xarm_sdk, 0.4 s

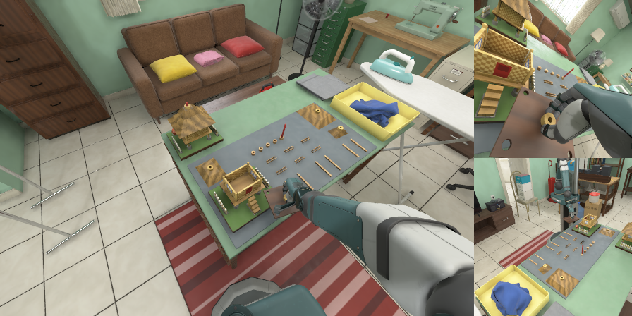R 235 453 148, 0 0 -100, 39 92 0, 19, tips 15 30 124, 24 64 125, 6 64 125. Base. Head 72 54. Camera -38 242 803, 19 55 -81, 95 -32 0
arm.set_servo_cartesian([235.4, 452.9, 148.5, 180.0, 0.0, 156.9])
arm.set_gripper_position(171)
arm.move_thumb(14.7, 29.5, 123.9)
arm.move_index(23.6, 63.6, 125.4)
arm.move_middle(5.5, 64.1, 124.8)
base.move(0.0, 0.0, 0.0)
head.move(71.5, 54.4)

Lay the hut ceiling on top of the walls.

arm.set_servo_cartesian([235.8, 452.9, 148.6, 180.0, 0.0, 156.9])
arm.set_gripper_position(39)
arm.move_thumb(15.8, 43.3, 119.9)
arm.move_index(22.2, 55.6, 123.1)
arm.move_middle(6.4, 57.6, 122.3)
base.move(-15.9, 0.0, 0.1)
